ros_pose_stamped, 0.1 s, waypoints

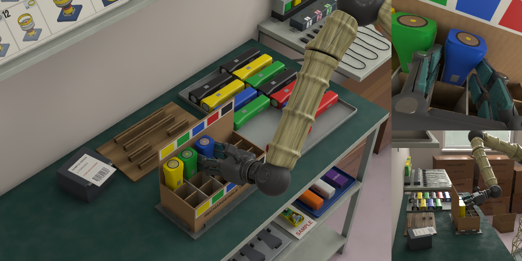R 867 -117 934, 82 -47 -33, -50 -87 0, 54. Base. Camera 600 983 2108, 19 -70 -69, -97 -26 -1
pose: {position: {x: 0.8671, y: -0.1175, z: 0.9343}, orientation: {x: 0.788, y: -0.210, z: 0.559, w: 0.149}}
gripper: {position: 0.0544}
base: {forward: 0.0000, left: 0.0000, turn_left: 0.000}

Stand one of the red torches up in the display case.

pose: {position: {x: 0.8621, y: -0.1167, z: 0.9559}, orientation: {x: 0.788, y: -0.209, z: 0.559, w: 0.149}}
